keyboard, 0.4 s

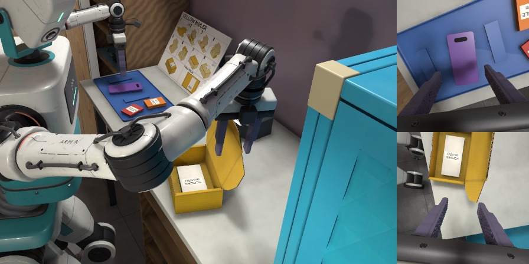R 95 522 701, -7 98 20, 98 3 20, 60. L -318 672 1465, 0 100 0, 30 0 -95, 87. Base. Camera 780, 1 56 83, 100 -2 0

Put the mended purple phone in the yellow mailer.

L> f41
